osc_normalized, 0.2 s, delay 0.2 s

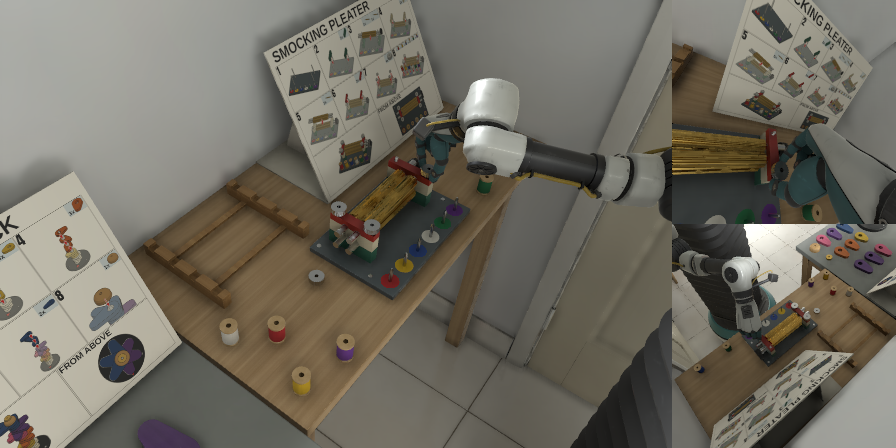R 449 -445 98, 0 -1 -100, 50 -87 1, 15, tips 16 25 125, 15 66 126, 6 44 69, -10 42 62, -22 41 56. Base. Camera 536 402 789, 6 -70 -71, -99 -12 3

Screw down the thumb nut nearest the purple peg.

[0.000, 0.000, 0.000, 0.000, 0.000, 0.000, 0.84, -0.057, 0.047, 0.002, 0.057, -0.038, 0.002, 0.000, 0.000, 0.000, 0.000, 0.000, 0.000, 0.000, 0.000, 0.000, 0.000, 0.000, 0.000]
